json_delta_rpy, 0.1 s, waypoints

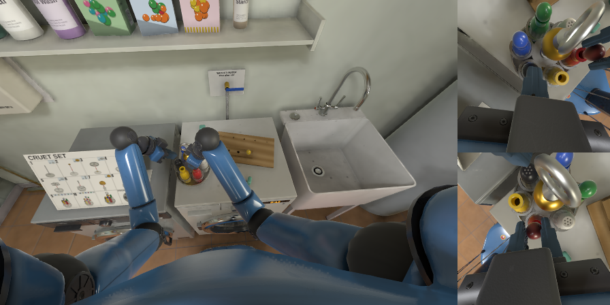R 478 110 198, 20 35 -92, 87 -49 0, 23. L 524 199 198, 25 -42 -87, -86 -51 0, 0. Base. Camera 101 -6 813, 56 -5 -83, -8 -100 0

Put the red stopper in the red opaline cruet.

{"right": {"position": {"x": 1.2, "y": -0.7, "z": -8.0}, "rotation": {"roll": 0.4, "pitch": -0.4, "yaw": 0.0}, "grip": 0.00}, "left": {"position": {"x": 0.4, "y": -0.6, "z": -0.6}, "rotation": {"roll": -0.7, "pitch": -0.4, "yaw": 0.4}}, "base": {"forward": 0.1, "left": 0.0, "turn_left": 0.0}}
